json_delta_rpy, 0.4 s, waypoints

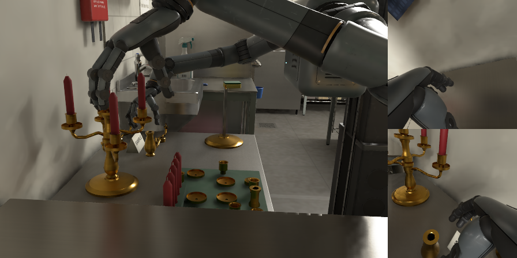R 600 -200 915, -23 38 -90, 87 50 -1, 67, tips 17 5 124, 27 88 125, 6 88 125, -13 40 67. L 461 490 1165, 0 0 -100, -82 -58 0, 96, tips 17 13 122, 29 -106 123, 6 -107 125, -18 -107 121. Base. Camera 321 1035 1280, 8 -95 -30, -100 -8 1

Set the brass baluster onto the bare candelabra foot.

{"right": {"position": {"x": -16.4, "y": 26.3, "z": -63.5}, "rotation": {"roll": 0.5, "pitch": -0.2, "yaw": 0.0}, "grip": 0.69, "thumb": {"thumb_x": 0.1, "thumb_y": 0.1, "thumb_z": -0.8}, "index": {"index_x": -0.1, "index_y": 0.4, "index_z": 0.0}, "ring": {"ring_x": 0.0, "ring_y": 0.7, "ring_z": -0.5}}, "left": {"position": {"x": 0.0, "y": -0.9, "z": -3.6}, "rotation": {"roll": 0.0, "pitch": -0.1, "yaw": 0.1}}}
